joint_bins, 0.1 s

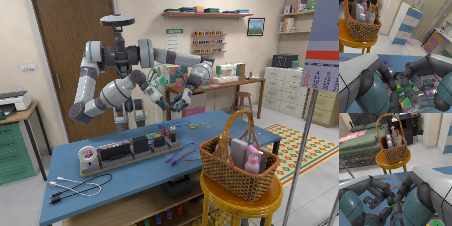R joints 63 11 -59 117 31 -84 91, 557 260 211, -16 62 -77, 98 3 -18, 0, tips 24 49 133, 27 70 136, 9 55 85. L joints 18 80 -15 123 92 -33 53, 555 276 192, -7 -80 -60, -97 -8 22, 0, tips 25 -44 133, 27 -71 136, 8 -56 79. Torso joints 519. Base. Camera 1617 83 576, -92 16 -35, 19 98 -4

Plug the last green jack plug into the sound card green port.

128 128 128 128 128 128 128 1 128 128 128 128 128 128 128 128 127 128 128 128 128 128 128 128 12 128 130 128 128 125 128 128 128 129 128 128 128 128
